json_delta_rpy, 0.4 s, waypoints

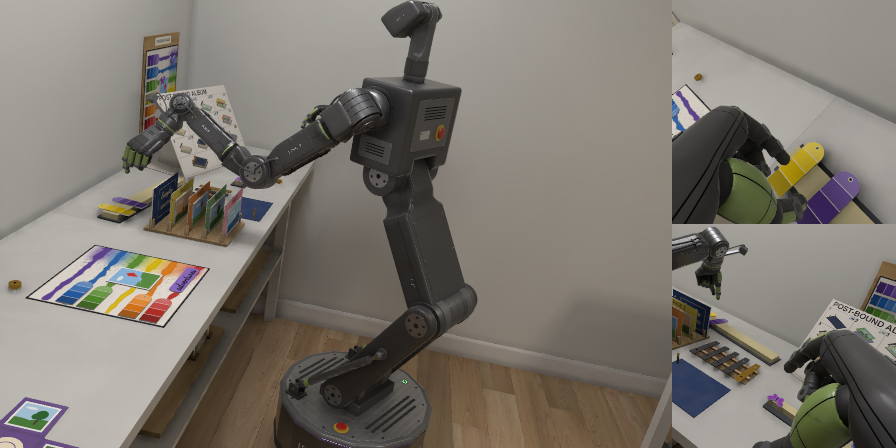R 439 -119 224, -1 58 -82, 64 63 44, 50, tips 15 2 124, 15 91 125, 6 44 74, -10 40 66, -21 39 60. L 563 516 139, 28 2 -96, 10 -100 1, 19, tips 15 -23 124, 15 -70 126, 7 -44 75, -10 -40 66, -21 -39 59. Base. Camera -903 1588 727, 53 -77 -36, -77 -61 16

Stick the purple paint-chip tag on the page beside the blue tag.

{"right": {"position": {"x": 0.1, "y": -0.6, "z": -0.1}, "rotation": {"roll": -0.1, "pitch": 0.0, "yaw": 0.0}, "grip": 0.52, "thumb": {"thumb_x": -0.1, "thumb_y": 0.8, "thumb_z": 0.2}, "index": {"index_x": -0.1, "index_y": 0.9, "index_z": 0.5}, "middle": {"middle_x": 0.0, "middle_y": 0.0, "middle_z": -0.7}, "ring": {"ring_x": 0.0, "ring_y": 0.3, "ring_z": -0.2}, "little": {"little_x": 0.2, "little_y": 0.0, "little_z": 0.1}}, "left": {"position": {"x": 19.6, "y": -8.9, "z": -78.9}, "rotation": {"roll": -0.3, "pitch": -0.1, "yaw": 18.6}, "grip": 0.20, "thumb": {"thumb_x": 0.0, "thumb_y": 0.4, "thumb_z": 0.0}, "index": {"index_x": -0.1, "index_y": 0.3, "index_z": 0.0}, "middle": {"middle_x": 0.0, "middle_y": -0.1, "middle_z": 0.1}, "ring": {"ring_x": 0.0, "ring_y": 0.0, "ring_z": 0.1}, "little": {"little_x": 0.0, "little_y": -0.2, "little_z": -0.4}}, "base": {"forward": 0.0, "left": 0.1, "turn_left": 0.0}}
